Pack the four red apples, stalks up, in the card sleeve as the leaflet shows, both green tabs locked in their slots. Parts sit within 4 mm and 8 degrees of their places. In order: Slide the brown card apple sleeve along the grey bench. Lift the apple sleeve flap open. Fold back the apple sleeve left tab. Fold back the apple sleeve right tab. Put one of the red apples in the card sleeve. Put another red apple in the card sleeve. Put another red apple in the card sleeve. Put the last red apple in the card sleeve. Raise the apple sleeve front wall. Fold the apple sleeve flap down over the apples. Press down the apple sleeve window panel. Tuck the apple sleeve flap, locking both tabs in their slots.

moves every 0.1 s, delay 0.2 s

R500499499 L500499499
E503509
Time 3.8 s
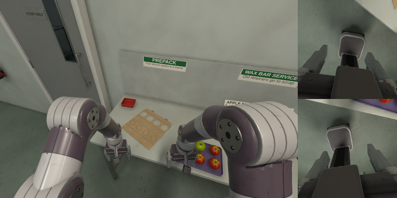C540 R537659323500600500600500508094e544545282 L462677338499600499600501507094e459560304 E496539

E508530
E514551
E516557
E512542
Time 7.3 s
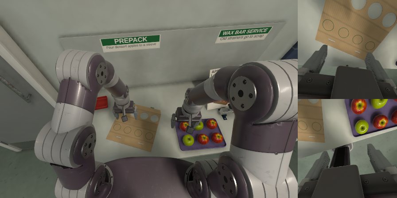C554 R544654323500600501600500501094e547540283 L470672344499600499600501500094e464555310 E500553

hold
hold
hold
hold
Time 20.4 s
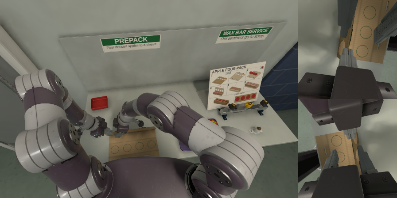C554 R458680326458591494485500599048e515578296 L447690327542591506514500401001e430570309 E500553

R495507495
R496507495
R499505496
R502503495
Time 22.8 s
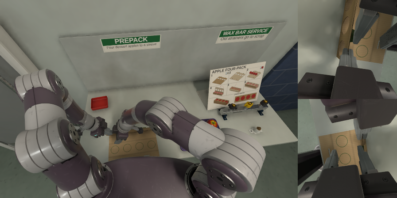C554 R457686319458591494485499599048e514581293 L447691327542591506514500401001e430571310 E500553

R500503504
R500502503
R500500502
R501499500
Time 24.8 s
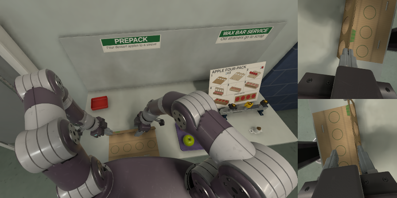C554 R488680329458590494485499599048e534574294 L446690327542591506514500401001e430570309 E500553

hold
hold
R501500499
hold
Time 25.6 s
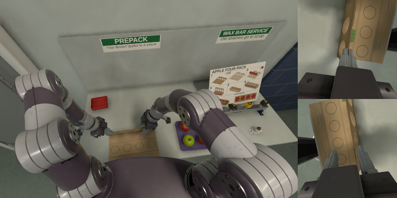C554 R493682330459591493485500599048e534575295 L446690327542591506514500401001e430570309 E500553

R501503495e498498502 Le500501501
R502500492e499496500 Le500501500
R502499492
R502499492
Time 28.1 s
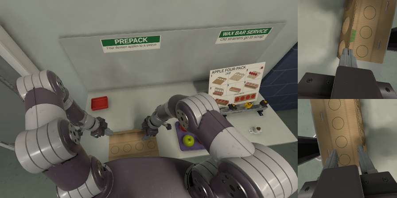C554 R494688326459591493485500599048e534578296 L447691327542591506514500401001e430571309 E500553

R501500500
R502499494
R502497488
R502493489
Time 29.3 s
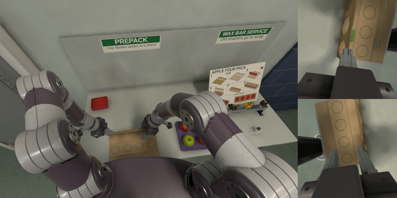C554 R494681324459591494485500599048e535572292 L446691327542591506515500401001e430571309 E500553

hold
R501499499
R501499498
hold
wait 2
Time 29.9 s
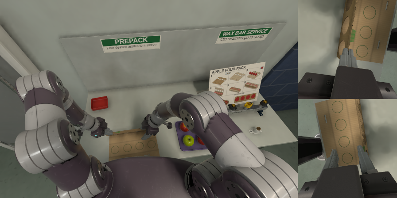C554 R494681323459591494485500599048e535572292 L446691327542591506515500401001e430571309 E500553

R493506485 L501497500
R485512470 L501494500
R481515464 L501494498
R481516464 L501496496e503498494
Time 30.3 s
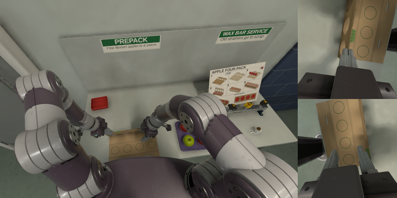C554 R491684317459591493485501599048e534574289 L447690327542591506515500401001e430570309 E500553

R478519468e477506500 L501498494e503500491
R476523473 L502498491
R474528480 L501499491
R471531483 L502500490
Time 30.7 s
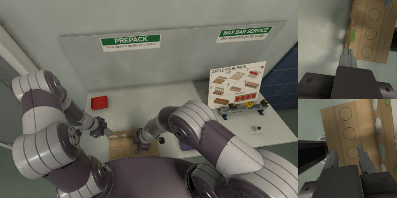C554 R481692305459591494485500599048e525577287 L447688325542591506514500401001e431569306 E500553

R470531485 L502499489
R473530487501500501500e466524505 L502499489e502500491
R483519492e475513506
R494506497e491505502 L501500498
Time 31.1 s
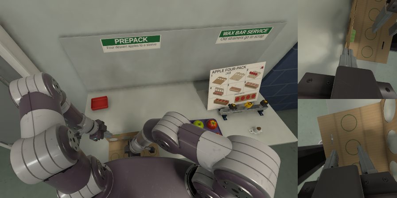C554 R469705298459591493485501599048e514589286 L447688321542591506514500401001e432569303 E500553

Re500501500
hold
hold
hold
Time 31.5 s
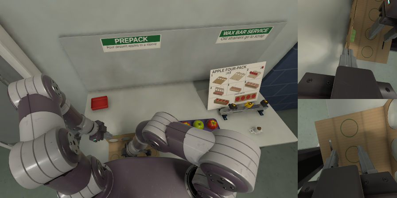C554 R467707297458591494485500599048e512590287 L448688320542591506514500401001e432568302 E500553

hold
R500500500
hold
hold
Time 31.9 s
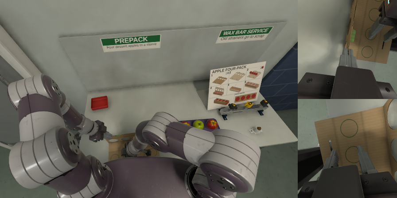C554 R467707298458591494485500599048e512590287 L448688320542591506514500401001e432569302 E500553

hold
R500506502 L501500499
R499513505
R499512504
R500508502500500500500 L501500500
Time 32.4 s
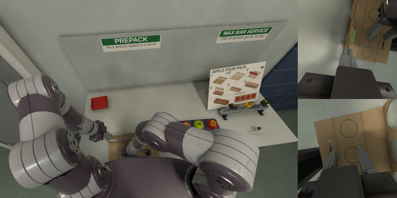C554 R466709298458591494485500599048e511593288 L448688320542591506514500401001e432569303 E500553

R501506500 L501500500
R501505499 L501499501
L501490499e504494492
L502481496e507485485
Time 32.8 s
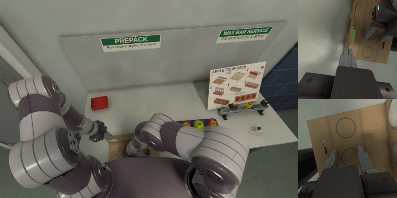C554 R466713299458591494485500599048e511596289 L448689320542591506514499401001e432569303 E500553

R501501499 L503475490
L503474485
L504478480
L504483477
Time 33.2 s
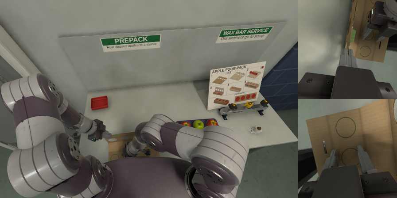C554 R466713300458591494485500599048e511596289 L448681318542591506514500401001e435561295 E500553

L504489480
L502493487500500500500
L501499500501500500500
L499505512503500500500
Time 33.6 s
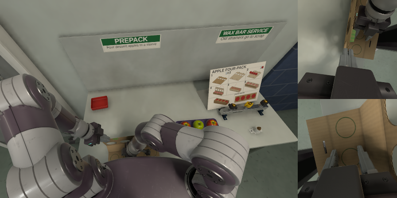C554 R466712300458591494485499599048e511596289 L449675310542591506514500401001e437556289 E500553

L499512515505500501500
L499517510506500501500
L500516503506500501500
L501512500505500501500
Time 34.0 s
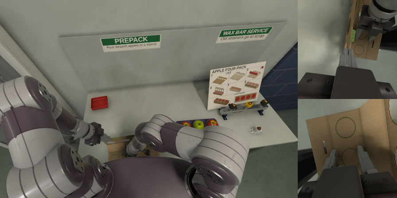C554 R466713299458591494485500599048e511596288 L449679314541591511514505401001e436561290 E500553

L500504506499500499500
L499497515491500498500e501504515
L499495520488500498500
L499496518489500498500
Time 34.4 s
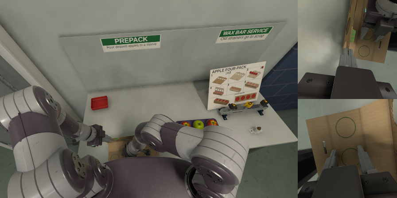C554 R466713300458591494485499599048e511596289 L448683317541590512514507401001e436565293 E500553

L500498510493500499500
hold
hold
hold
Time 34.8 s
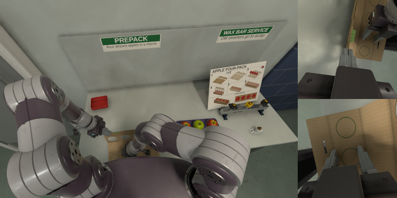C554 R466712299458591494485500599048e511595288 L447681322543590499514492401001e436565298 E500553

L502500500501500500540
L501500500500500500540
L501500500500500500540
L501499499500499500540
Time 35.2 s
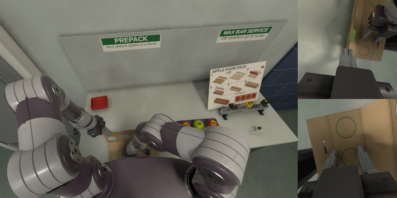C554 R466712300458591494485500599048e511595289 L447681322543590499514493401025e436565299 E500553

L501499499501499500539
hold
hold
hold
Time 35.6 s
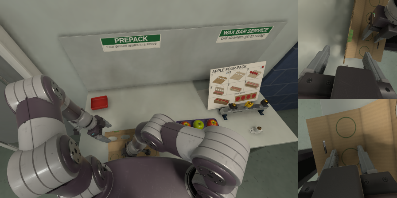C554 R466712300458591494485500599048e511595288 L447681322543590500514493401082e436565298 E500553

R501498499 L498492499
R501492498 L491478499
R501476499 L496471503500501501500
R501455499 L513475509500503502500
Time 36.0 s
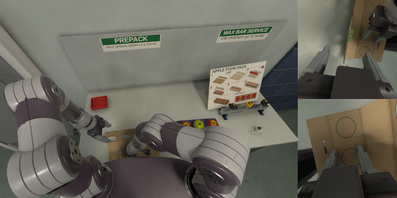C554 R466711299458591494485500599048e511594288 L446679322543590500514493401082e436562296 E500553

R502440500 L532482516501504502500
R503436501 L546491520502505502500
R512443509500501499500 L552496522503505503500
R528457521500502498500e516456511 L554498522503505503500e517499503
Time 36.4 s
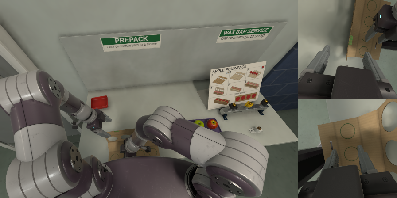C554 R467692300458591494485500599048e515573286 L453670327540592499511495401082e445557296 E500553

R541472531499503498500 L554498522503505502500
R548484536499503498500 L554498523503505502500
R552491539500504497500 L543499518502504502500
R553492539500504497500 L523499508
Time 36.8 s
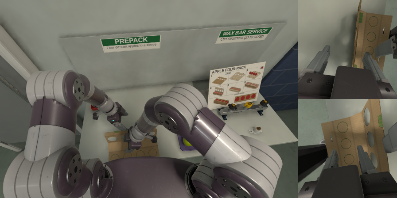C554 R479677310459591495489500599048e524561292 L475671337535594499503498400082e457560300 E500553

R551492538500504497500 L506499501
R551492538501504496500
R551492539501504496500
R552493540500505497500
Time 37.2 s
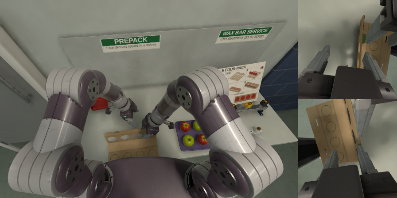C554 R500673326462592497494501600048e535557300 L483671341533594500500500400082e460560300 E500553

R542495531500504497500
R522497515
hold
hold
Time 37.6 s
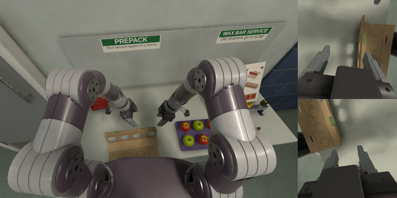C554 R519671340465594499500501600048e544557306 L483671341534594500500500400082e460560300 E500553

R500499499
hold
hold
B499495501
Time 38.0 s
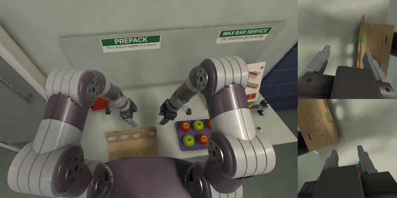C554 R520670341466594500500500600048e544557306 L483671341534594500500500400082e460560301 E500553

B497487503
B494477505
B492467506
B490458508
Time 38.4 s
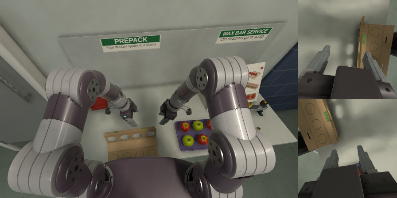C554 R520670341467594500500500600048e547557305 L484671340534594500500500400082e463560299 E500553

B489451509
B487445511
B486440512
B485435513
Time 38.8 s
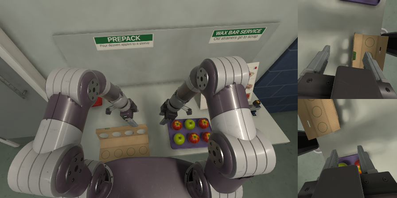C554 R520670341466594500500500600048e547557306 L484671341534594500500500400082e463560299 E500553

B485433513
B484432513
B484433513
B485433513
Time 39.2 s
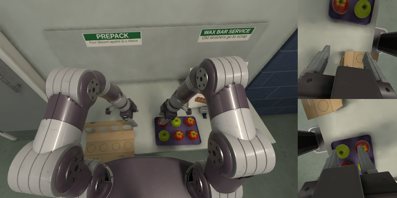C554 R520670341466594500500500600048e547557306 L483671341534594500500500400082e463560299 E500553

B486437513
B486443511
B487448510
B489454509
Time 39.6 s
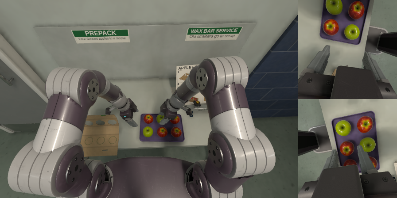C554 R519671341466594500500500600048e546557306 L483671341533594500500500400082e462560300 E500553

B492462508
B494472506
B495481503
B497491501
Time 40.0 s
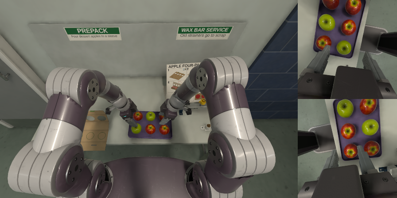C554 R519670341466594500500500600048e544557307 L483671341533594500500500400082e460560301 E500553

hold
hold
hold
hold
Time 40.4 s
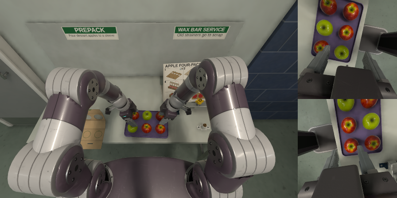C554 R519670341466594500500500600048e543557306 L483671341534594500500500400082e459560301 E500553

hold
hold
hold
hold
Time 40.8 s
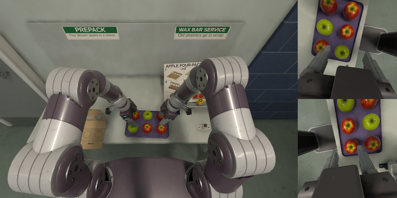C554 R520670341466594500500500600048e544557306 L483671341534594500500500400082e460560300 E500553

R505511515500506500534 L490511518
R511522530500513500500 L482522536
R513528538500515500500 L478527546
R514528540501516500500 L478527547501499500500
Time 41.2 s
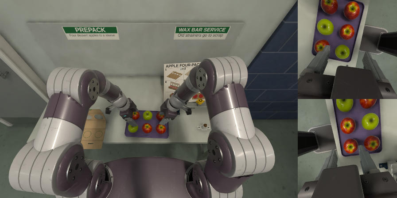C554 R521674346466594501506500600082e545561312 L481674346534594500500500400082e458565308 E500553

R514527538501516500500 L477526545
R513524534501515500500 L478524541
R509515520501509499500 L487514525
R504505507 L495505508
